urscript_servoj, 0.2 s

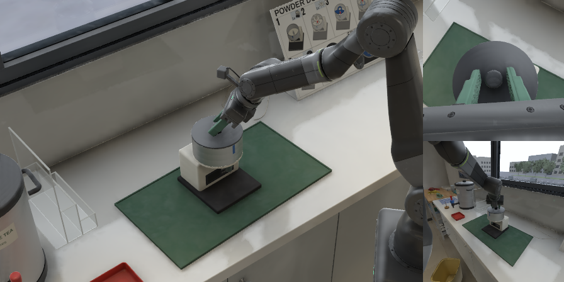R joints 14 29 92 16 23 157, 606 -180 215, 61 -4 -79, -7 -100 0, 38. Torso joints 511. Camera 276 1210 1367, 18 -74 -64, -98 -21 -4
servoj([0.2521, 0.4982, 1.5992, 0.2844, 0.4084, 2.7353])
rq_move(167)
set_torso([0.511])

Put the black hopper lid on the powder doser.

servoj([0.2521, 0.4871, 1.5993, 0.2776, 0.4191, 2.7429])
